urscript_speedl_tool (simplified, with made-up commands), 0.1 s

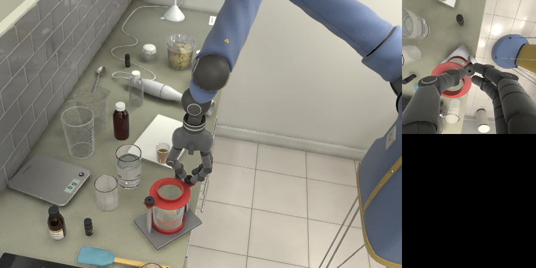R 44 929 880, 0 100 0, 100 0 -7, 12, tips 0 -19 177, 15 16 178, -15 16 178. Base. Camera 2022, 6 66 75, 100 -8 0

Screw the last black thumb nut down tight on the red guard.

speedl(in_tool([-0.010, 0.003, -0.006, -0.04, -0.01, -1.84]), a=5)
rq_move(234)
set_thumb([0.000, 0.000, 0.000])
set_index([0.000, 0.000, 0.000])
set_middle([0.000, 0.000, 0.000])
set_base([0.000, 0.000, 0.00])
